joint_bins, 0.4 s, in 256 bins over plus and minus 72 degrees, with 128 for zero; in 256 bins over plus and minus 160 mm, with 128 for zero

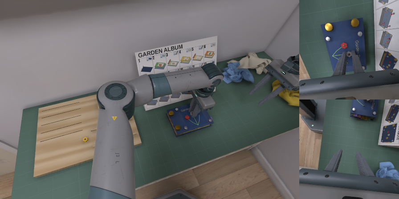R joints 75 82 -66 111 -76 92 -60, 469 -465 939, 0 26 -97, 100 0 0, 50. L joints 90 -8 -95 82 90 -85 0, 526 -189 853, 0 0 -100, 100 -1 0, 19. Torso joints 632. Base. Camera 223 143 1522, 54 -19 -82, -32 -95 1

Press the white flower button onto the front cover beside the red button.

128 128 128 128 128 128 128 99 128 128 128 128 128 128 127 60 128 128 128 128
